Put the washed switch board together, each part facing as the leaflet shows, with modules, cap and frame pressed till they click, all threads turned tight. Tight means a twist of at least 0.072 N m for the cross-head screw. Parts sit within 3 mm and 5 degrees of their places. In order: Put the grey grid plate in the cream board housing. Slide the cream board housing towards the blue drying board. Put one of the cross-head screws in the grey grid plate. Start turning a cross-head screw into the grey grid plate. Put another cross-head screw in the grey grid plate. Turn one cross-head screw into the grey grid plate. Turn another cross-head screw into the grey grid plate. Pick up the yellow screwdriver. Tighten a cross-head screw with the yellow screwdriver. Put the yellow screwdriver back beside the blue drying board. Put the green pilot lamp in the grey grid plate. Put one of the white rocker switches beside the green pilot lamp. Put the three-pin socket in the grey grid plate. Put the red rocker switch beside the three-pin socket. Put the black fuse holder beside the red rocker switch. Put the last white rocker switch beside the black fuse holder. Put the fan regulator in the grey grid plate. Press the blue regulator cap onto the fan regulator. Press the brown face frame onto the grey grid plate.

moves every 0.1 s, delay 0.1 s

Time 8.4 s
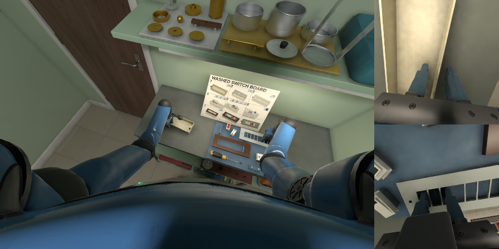C562 R632725336496600501405496532034e585640278 L470724366500600500455500411034e456639292

R500500500 L502498498
hold
hold
hold
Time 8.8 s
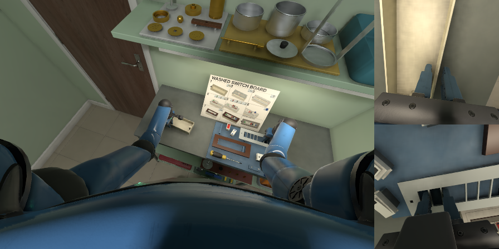C562 R632725336497600501405496532025e585640278 L471724366500600500455500411007e456640291

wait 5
L499500500
hold
L499500499
hold
